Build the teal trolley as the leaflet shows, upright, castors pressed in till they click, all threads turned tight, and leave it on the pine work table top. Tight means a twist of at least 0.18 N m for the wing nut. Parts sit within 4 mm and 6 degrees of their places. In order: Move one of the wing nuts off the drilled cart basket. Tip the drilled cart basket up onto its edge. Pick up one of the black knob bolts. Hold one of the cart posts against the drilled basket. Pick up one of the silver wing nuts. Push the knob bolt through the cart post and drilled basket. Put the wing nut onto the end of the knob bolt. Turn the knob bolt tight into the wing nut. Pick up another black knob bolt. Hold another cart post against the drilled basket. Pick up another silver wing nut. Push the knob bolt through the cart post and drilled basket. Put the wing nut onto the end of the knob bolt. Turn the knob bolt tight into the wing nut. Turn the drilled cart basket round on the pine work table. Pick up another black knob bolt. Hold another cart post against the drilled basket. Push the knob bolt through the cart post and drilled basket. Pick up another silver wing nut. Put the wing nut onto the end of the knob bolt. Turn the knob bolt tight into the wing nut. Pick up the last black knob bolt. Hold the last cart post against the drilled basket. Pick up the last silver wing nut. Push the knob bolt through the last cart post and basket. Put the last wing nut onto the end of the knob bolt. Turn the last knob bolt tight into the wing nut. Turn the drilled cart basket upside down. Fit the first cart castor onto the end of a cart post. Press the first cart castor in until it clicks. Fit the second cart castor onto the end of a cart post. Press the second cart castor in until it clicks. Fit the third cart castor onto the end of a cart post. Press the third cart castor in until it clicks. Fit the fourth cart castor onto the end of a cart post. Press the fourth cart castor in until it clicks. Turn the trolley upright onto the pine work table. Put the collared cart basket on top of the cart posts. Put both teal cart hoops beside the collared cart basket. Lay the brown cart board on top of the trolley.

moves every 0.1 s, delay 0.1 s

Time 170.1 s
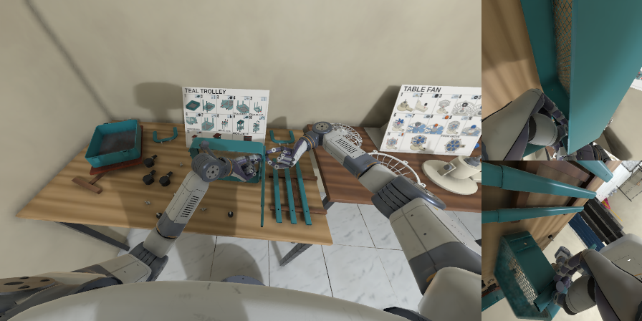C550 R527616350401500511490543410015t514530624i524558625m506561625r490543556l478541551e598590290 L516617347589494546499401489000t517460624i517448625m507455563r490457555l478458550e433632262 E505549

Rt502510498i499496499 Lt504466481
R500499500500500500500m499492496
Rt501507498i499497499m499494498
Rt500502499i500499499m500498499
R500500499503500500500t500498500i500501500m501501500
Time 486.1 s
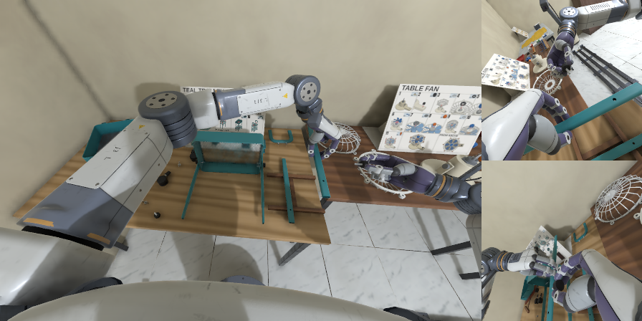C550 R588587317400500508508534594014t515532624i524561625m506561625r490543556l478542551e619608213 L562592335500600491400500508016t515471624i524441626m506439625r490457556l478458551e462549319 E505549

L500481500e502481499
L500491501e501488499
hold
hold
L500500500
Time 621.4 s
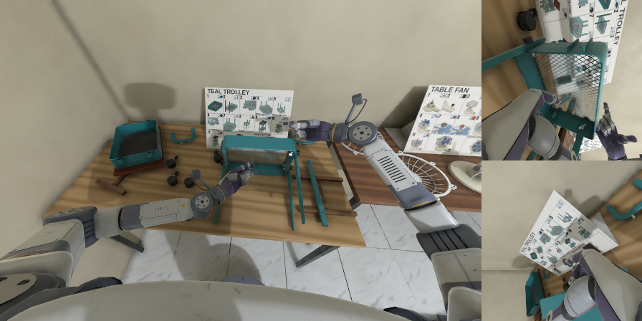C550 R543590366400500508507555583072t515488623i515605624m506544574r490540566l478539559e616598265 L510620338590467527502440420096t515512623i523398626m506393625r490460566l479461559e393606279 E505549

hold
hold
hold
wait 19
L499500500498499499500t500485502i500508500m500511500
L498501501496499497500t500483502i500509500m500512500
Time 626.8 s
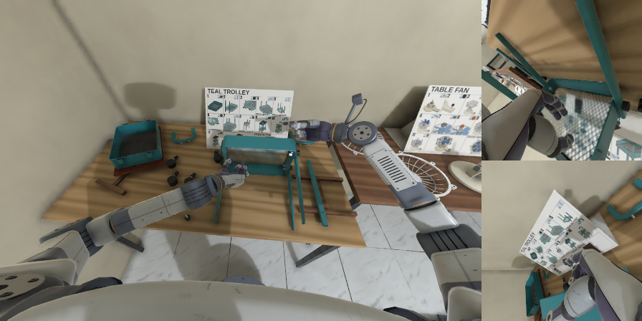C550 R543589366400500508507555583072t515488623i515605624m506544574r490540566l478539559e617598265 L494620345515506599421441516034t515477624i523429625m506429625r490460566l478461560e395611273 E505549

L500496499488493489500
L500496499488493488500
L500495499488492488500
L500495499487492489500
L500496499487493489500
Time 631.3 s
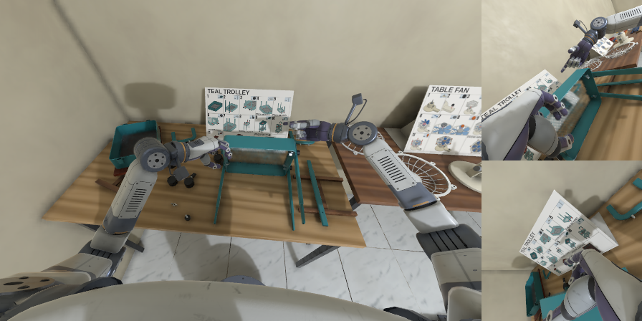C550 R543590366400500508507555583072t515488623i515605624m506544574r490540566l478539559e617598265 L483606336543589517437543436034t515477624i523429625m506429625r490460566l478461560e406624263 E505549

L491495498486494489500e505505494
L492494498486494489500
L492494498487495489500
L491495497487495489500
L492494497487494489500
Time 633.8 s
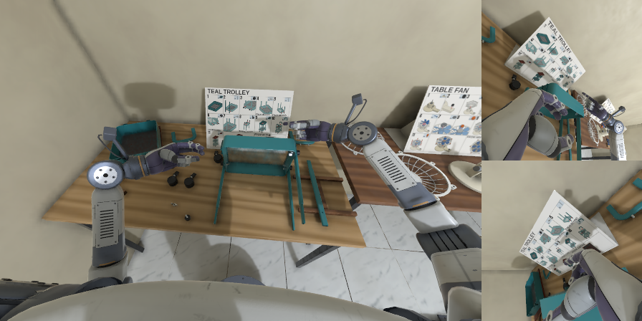C550 R543590366400500508507555583072t515488623i515605624m506544574r490540566l478539559e617598265 L467587326600501492493467406034t515477624i523429625m506429625r490460566l478461560e417633243 E505549

hold
hold
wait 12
R499497494501499499500t500509502i500484502
R498493486502497498500t500511501i500482502
R496487475503494497500t500514501i500485501
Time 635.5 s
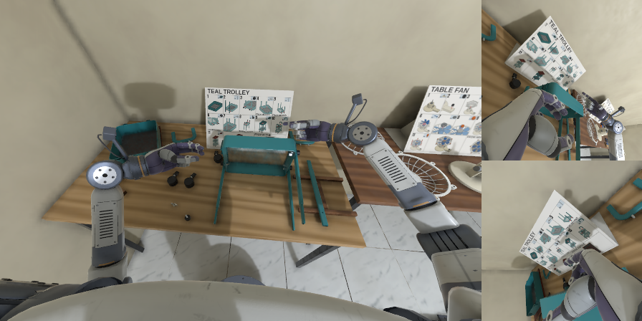C550 R543589365400501508507554584068t515490624i515601625m506544574r490540566l478539559e617598264 L467587326600500492492466406034t515477624i523429625m506429625r490460566l478461560e417633243 E505549

R492483466504491496500t500511500i500489500
R486483460505489494500t500511500i500489500
R478488459506487492500t500511500i500489500
R469496463505486490500t500510500i500495500
R462504469504486489500t500510500i500495500
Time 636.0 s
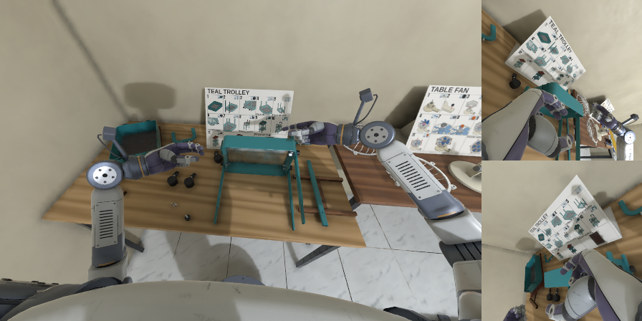C550 R537582346401511491497547588036t515509625i515578626m506544574r490540566l478539559e623594259 L467587326600500492492466406034t515477624i523429625m506429625r490460566l478461560e417633243 E505549

R456512475503487489500t500499500
R453519480503489489500t500502499i500492499m500500499r500500499l500500499
R452523484503491489500t500504500i500499500m500500501r500500501l501500500
R454525486503492489500t500505500m500500501r500500501
R456527486504493488500t500501500i500501500m500500501
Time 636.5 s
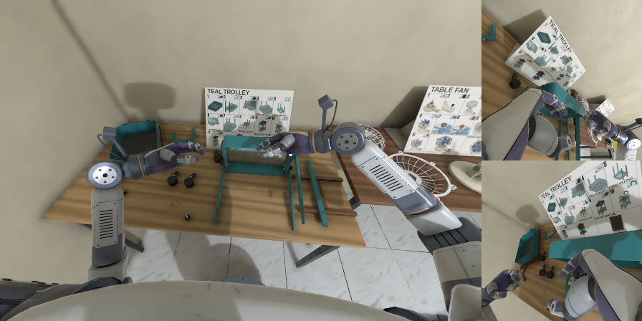C550 R511592331411534470486543589024t515518624i515571625m506543574r490540566l479539559e613597271 L467587326600500492492466406034t515477624i523429625m506429625r490460566l478461560e417633243 E505549

R459527486506494488500t500502500i500501500
R464524484507495488500
R469521482509495487500
R474518481511495487500
R479515482511495488500
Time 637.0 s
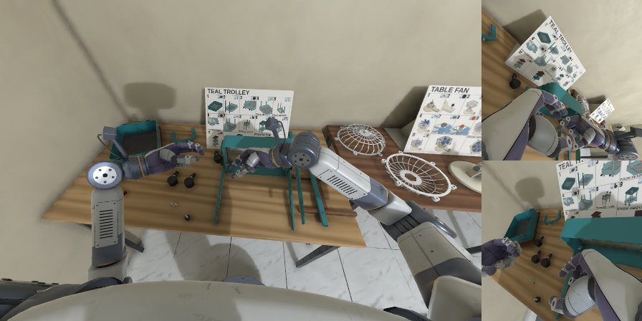C550 R492606322425558467485534593022t515521625i515573625m506543575r490540566l479539559e601601280 L467587326600500492492466406034t515477624i523429625m506429625r490460566l478461560e417633243 E505549

R482512484511493489500
R483510486511492490500
R484510487511491490500
R483510488511490490500e484495514
R482510489511490490500e483494515
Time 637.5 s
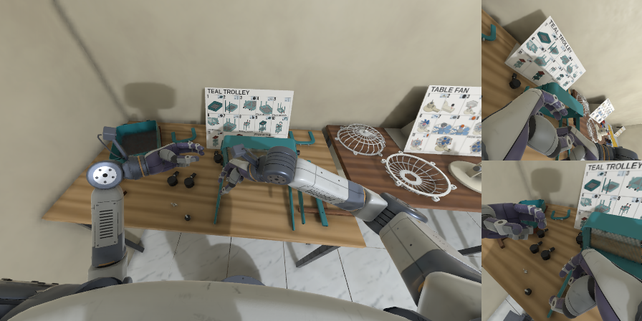C550 R483613314441575472478519596022t515521625i515573625m506543575r490540566l479539559e594601285 L467587326600500492492466406034t515477624i523429625m506429625r490460566l478461560e417633243 E505549

R481510491511489491500
R480511492510488491500
R479512492510487491500
R478513493510487491500
R477512493510487492500
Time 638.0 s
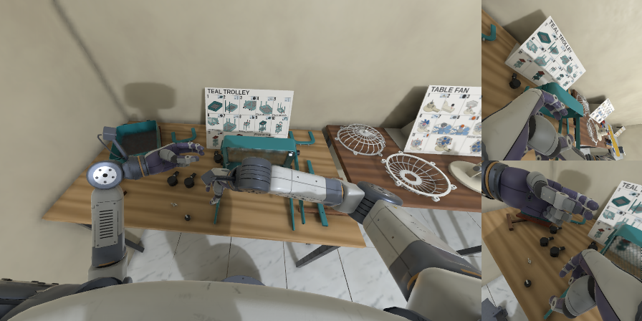C550 R474619310461589478460505591022t515521625i515573625m506543575r490540566l479539559e583598293 L467587326600500492492466406034t515477624i523429625m506429625r490460566l478461560e417633243 E505549

R477513494510487492500
R477513494510487492500
R477513494509487493500
R476513494509486493500
R476513495509486493500e474491509
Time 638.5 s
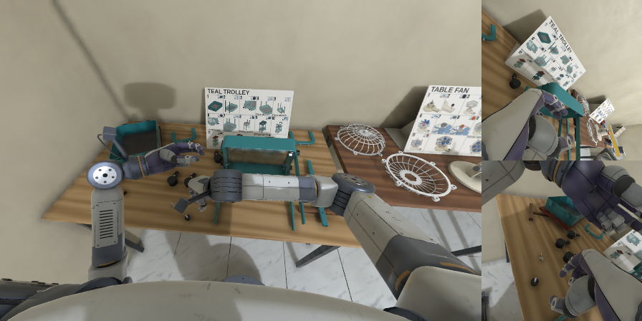C550 R460628306482598489436497577022t515521625i515573625m506543575r490540566l479539559e566595299 L467587326600500492492466406034t515477624i523429625m506429625r490460566l478461560e417633243 E505549

R477514495509486493500
R479515496509488494500
R481516496508489495500
R487517497505492497500e486508496
R493518498503496498500e493517490
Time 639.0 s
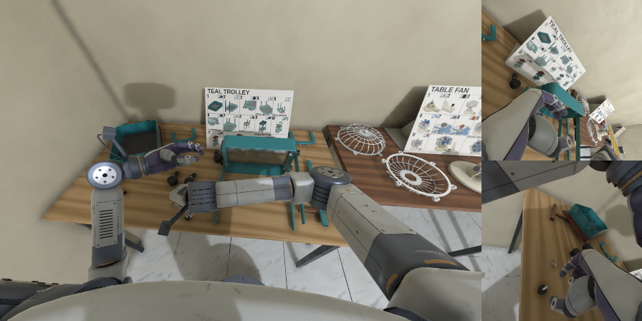C550 R450635305494600501420495560022t515521625i515573625m506543575r490540566l479539559e555593301 L467587326600500492492466406034t515477624i523429625m506429625r490460566l478461560e417633243 E505549

R497514499e497515491
R499509500500499500500e499508495
Re501503498
R500501500
hold
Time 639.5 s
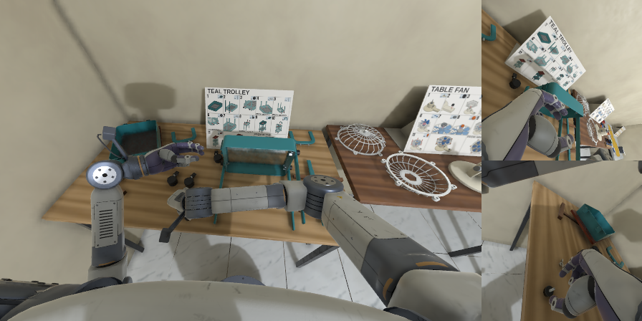C550 R448641304496600503418495556022t515521625i515573625m506543575r490540566l479539559e554598298 L467587326600500492492466406034t515477624i523429625m506429625r490460566l478461560e417633243 E505549

hold
hold
hold
R501500501
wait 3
R500503500
R500506500
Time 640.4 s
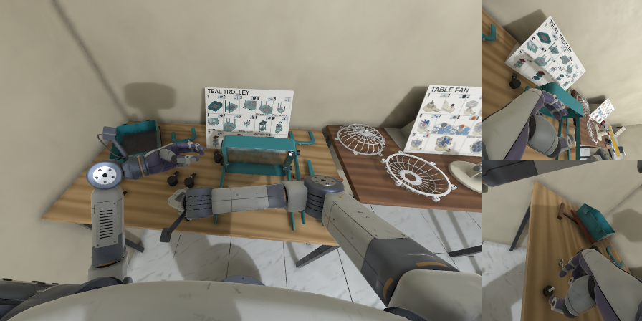C550 R448641304496600503418495556022t515521625i515573625m506543575r490540566l479539559e554598298 L467587326600500492492466406034t515477624i523429625m506429625r490460566l478461560e417633243 E505549

R500511500e501511493
R500514500e501518487
R500516499e501516488
R500516499
R500513500
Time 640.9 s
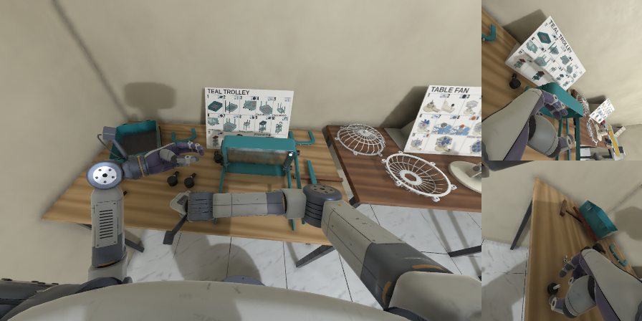C550 R448648304496600503418495556022t515521625i515573625m506543575r490540566l479539559e554605293 L467587326600500492492466406034t515477624i523429625m506429625r490460566l478461560e417633243 E505549

R500508500
R500504500
hold
hold
hold
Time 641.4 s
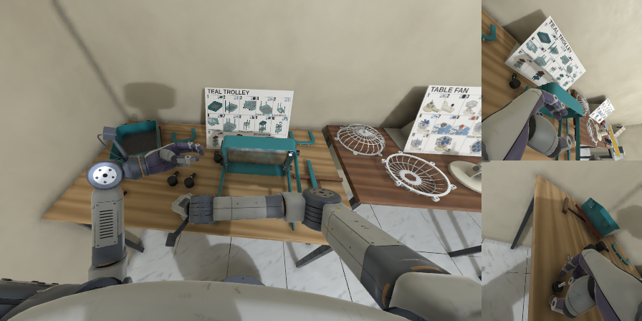C550 R448651304496600503418495556022t515521624i515573625m506543575r490540566l479539559e554605293 L467587326600500492492466406034t515477624i523429625m506429625r490460566l478461560e417633243 E505549

Rt500505500i500495500
hold
Ri499495500
Rt500506500i499495500
Rt500506500i500495500
Rt500506500i500494500
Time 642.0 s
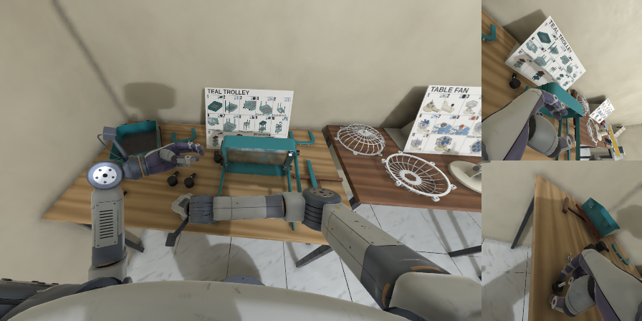C550 R448651304496600503418495556017t515523625i515567626m506543575r490540566l479539559e554605293 L467587326600500492492466406034t515477624i523429625m506429625r490460566l478461560e417633243 E505549

Rt500508499i501494500
Rt500508499i500494500
Rt500508499i501494500
Rt500503499i500497499
Rt501507498i501494497m500500498r500500499
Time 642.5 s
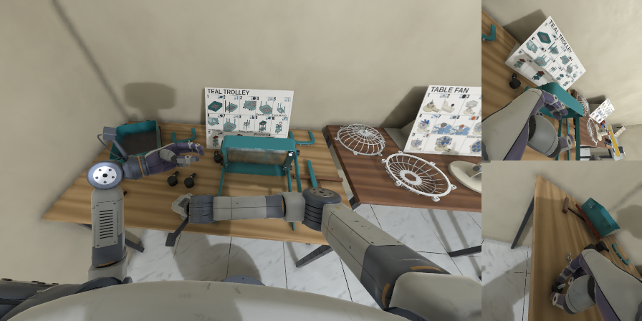C550 R448651304496600503418495556009t515528625i516560626m506543575r490540566l479539559e554605293 L467587326600500492492466406034t515477624i523429625m506429625r490460566l478461560e417633243 E505549

Rt501511497i501490496m500500497r500500497l500500497
Rm500500497
Ri501492498m500500497r500500497l501500497
Rm500500497r500500497l501501497
Rm500500497
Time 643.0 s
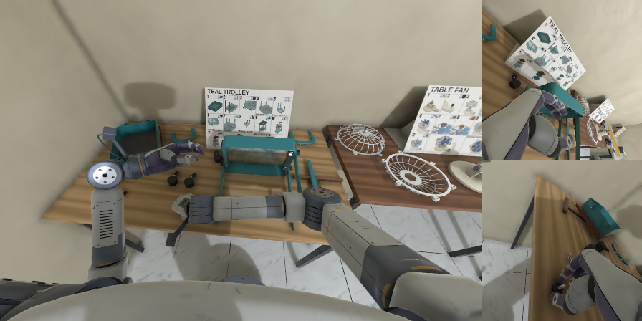C550 R448651304496600503418495556008t515528624i516558625m506544571r490540563l479539556e554605293 L467587326600500492492466406034t515477624i523429625m506429625r490460566l478461560e417633243 E505549

Rm500500497r500500497l500500498
Rm500500497r500501497l500500498 L501497502500499500500
L503490505499497501500
Rm500500497r500501497l500501498 L507481509499494503500
L513472512499491504500e500495532
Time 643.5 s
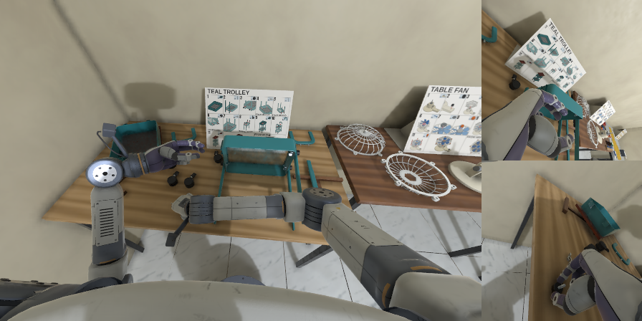C550 R448651304496600503418495556008t515528624i516559625m506544567r490541558l479540553e554606293 L468584328600501495496465406034t515477624i523429625m506429625r490460566l478461560e417633245 E505549

L519469513500489503500
Rm500501498r500501499l500501499 L525472512503488501500
L528480508507490499500
L529490503510494497500
Rm500500499r499501499l500501500 L526502497510501496500e506506484
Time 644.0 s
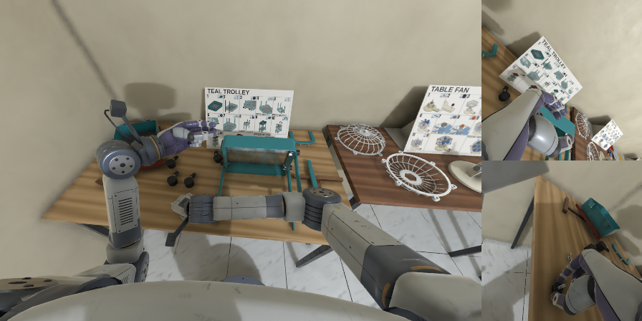C550 R448651304496600503418495556009t515528624i516559625m507545564r490542556l478541551e554605293 L482570334599502514514473405034t515477624i523429625m506429625r490460566l478461560e425632258 E505549

L522515491509507497500e490503474
L516527487507511499500
L512534483505512500500
L511532484504511500500
L512523488503508500500
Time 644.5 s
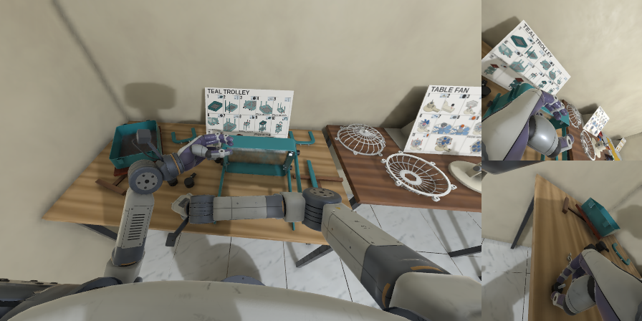C550 R448651304496600503418495556009t515528624i516559626m507545563r489543556l478542551e554605293 L491582327600499498498484401034t515477624i523429625m506429625r490460566l478461560e420633246 E505549

L512514493501505501500
L509505497
L505501500
L502500500
hold
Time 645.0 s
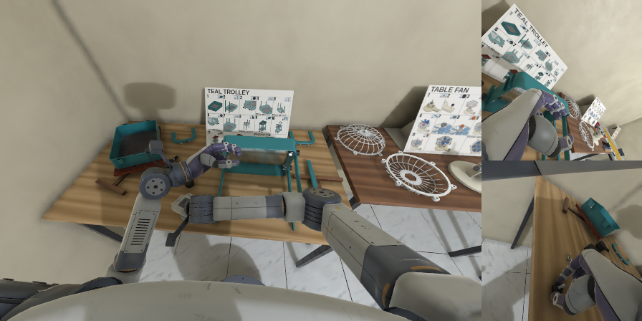C550 R448651304496600503418495556009t515528624i516559626m507545563r489543556l478542551e554605293 L496587324600500492492486401034t515477624i523429625m506429625r490460566l478461560e420634241 E505549

hold
hold
Re500495504
Re500484512
Re499477517
Re497474517
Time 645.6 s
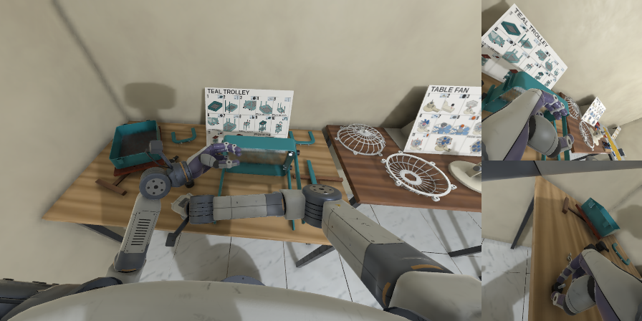C550 R448651304496600503418495556009t515528624i516559626m507545563r489543556l478542551e554602295 L496587324600500492492486401034t515477624i523429625m506429625r490460566l478461560e420634241 E505549

Re496475515
hold
hold
hold
R500498500
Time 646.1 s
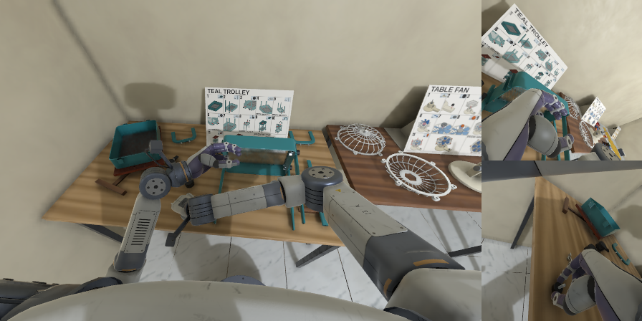C550 R448651304496600503418495556009t515528624i516559626m507545563r489543556l478542551e553593301 L496587324600500492492486401034t515477624i523429625m506429625r490460566l478461560e420634242 E505549

R500494500e502502499
R500486501501500500500t502509498i501493497e503505497
R501480501502499500500t502506499i501495499m500500501r500500501l501499501e504507496
R503481501505497501500t501505499i500496499m500499503r500500502l501499502e506506496
R505484501508494500500r500499503l501499503e508501500
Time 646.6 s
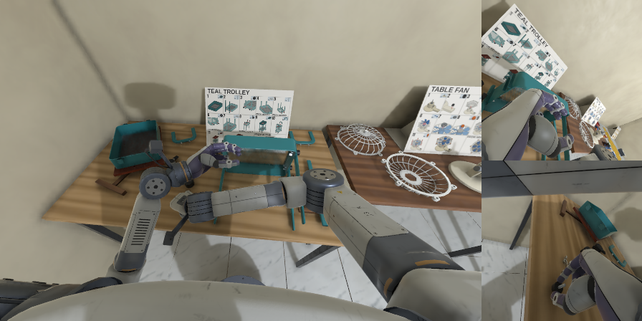C550 R448645305496600504417494556009t515528624i516559625m507545563r490543556l478542551e554595300 L496587324600500492492486401034t515477624i523429625m506429625r490460566l478461560e420634241 E505549

R506489501511491500500t500504499i501495498m500499503r500499503e510495503
R507493502512489500500m500500502
R508494503513489500500
R509495502514488499500
R509495502514488499500
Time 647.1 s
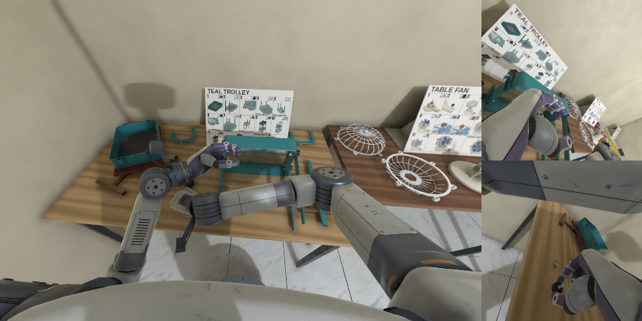C550 R452639306493596525409483537009t515528624i516560625m507544567r490541560l479541554e561592302 L496587324600500492492486401034t515477624i523429625m506429625r490460566l478461560e420634241 E505549

R508496502513488499500
R508496502513489499500
R509495502514489499500
R510495501514488499500
R509496501514488499500e513489503
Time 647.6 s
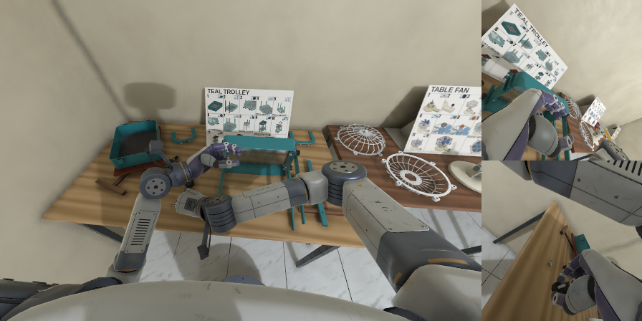C550 R456636308488588546403479514009t515528624i516560625m507544567r490541560l479541554e566588303 L496587324600500492492486401034t515477624i523429625m506429625r490460566l478461560e420634241 E505549

R509496502514488499500
R509496501513488499500
R510496501514489498500
R510496501514489498500
R509495502514489498500
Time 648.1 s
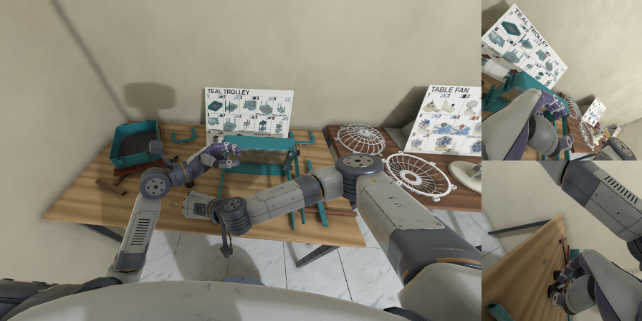C550 R461633309477574563403482486009t515528624i516560625m507544567r490541560l479541554e574583304 L496587324600500492492486401034t515477624i523429625m506429625r490460566l478461560e420634241 E505549

R509495502514489499500
R509495501514489499500
R510496502514489498500
R510496502514489498500e514490499
R510495502514489499500e514491498
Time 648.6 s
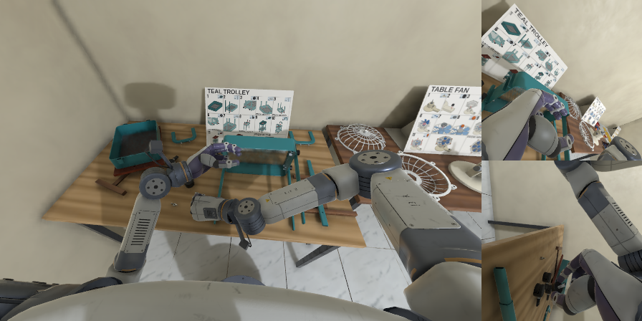C550 R466630311463554576408493460009t515528624i516560625m507544567r490541560l479541554e583578303 L496587324600500492492486401034t515477624i523429625m506429625r490460566l478461560e420634241 E505549

R510495502514490500500
R510495503514490500500
R510495504515490500500
R510494505515490500500
R510494505515490500500
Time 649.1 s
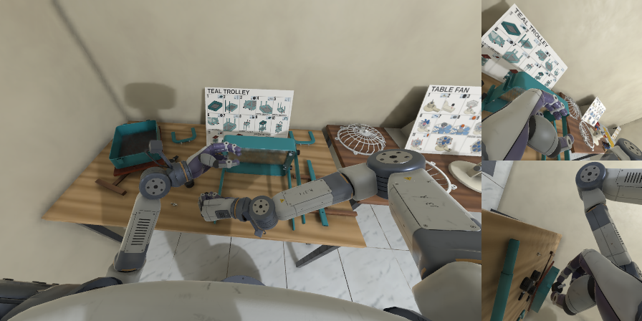C550 R471626312448533579418507443009t515528624i516560625m507544567r490541560l479541554e592577299 L496587324600500492492486401034t515477624i523429625m506429625r490460566l478461560e420634241 E505549

R510494506515490500500
R510493507515491501500
R510493507515492501500
R511492507516491500500
R511492507516491500500
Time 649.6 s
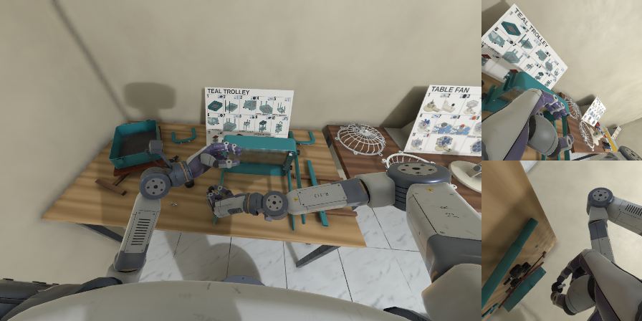C550 R475622315436512576428522435009t515528624i516560625m507544567r490541560l479541554e601580293 L496587324600500492492486401034t515477624i523429625m506429625r490460566l478461560e420634241 E505549

R511491507516492500500
R512491507515492499500
R513490508516492498500e512523474
R513490507516493498500e510521475
R514489507516493497500e508513481
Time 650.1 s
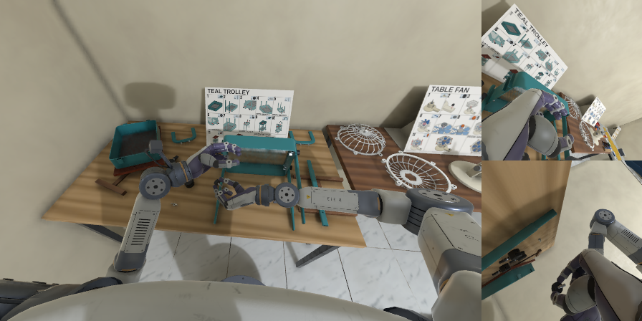C550 R481616319424492565439543434009t515528624i516560625m507544567r490541560l479541554e609591281 L496587324600500492492486401034t515477624i523429625m506429625r490460566l478461560e420634241 E505549

R515488506516493497500e508505487
R514487506516493496500e508499492
R515486505516493495500e508494495
R515486505516493495500e509491497
R516486504515493495500
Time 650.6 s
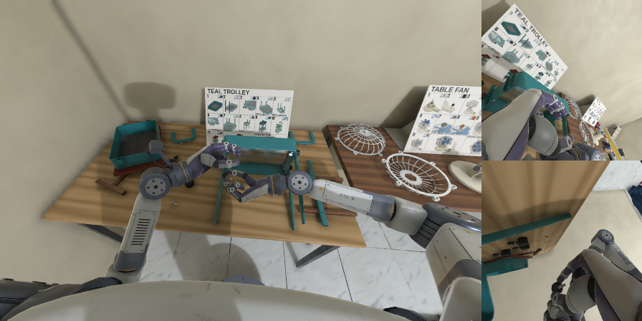C550 R489609321415481550452566443009t515528624i516560625m507544567r490541560l479541554e614593274 L496587324600500492492486401034t515477624i523429625m506429625r490460566l478461560e420634241 E505549

R515485504514493494500
R516484504515493492500
R517484503515493492500t499505499m500500501l500499501
R517484502514493492500
R517484502514493491500
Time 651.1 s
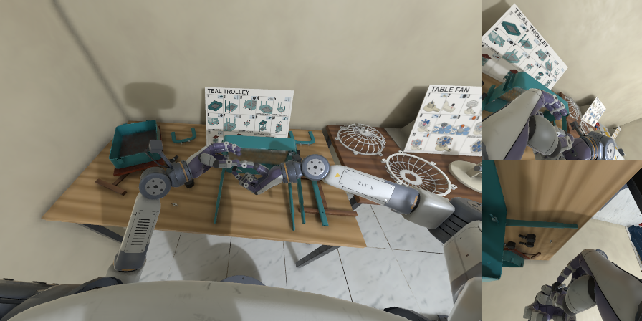C550 R499600323407481530470587461009t515528624i516560625m507544568r490541560l478540554e620583273 L496587324600500492492486401034t515477624i523429625m506429625r490460566l478461560e420634241 E505549

R517484502513493491500
R517483502512493491500
R517483501512493490500
R516484501512493490500
R514486501510494492500
